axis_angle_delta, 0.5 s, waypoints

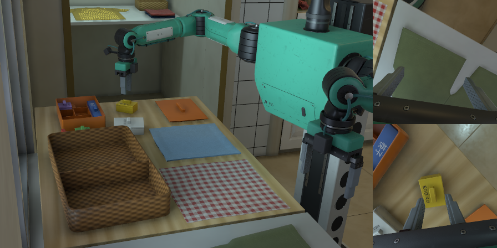R 382 -638 851, 1 0 -100, -80 -60 0, 38. L 457 424 988, 0 0 -100, 0 100 0, 110. Base. Camera 1223 975 1490, -53 -75 -40, -82 56 4

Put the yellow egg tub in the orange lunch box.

right position: 0.0 0.9 -4.5; rotation: 0.35 0.29 -0.89 0.1; gripper: 2.5
left position: 0.0 0.0 0.0
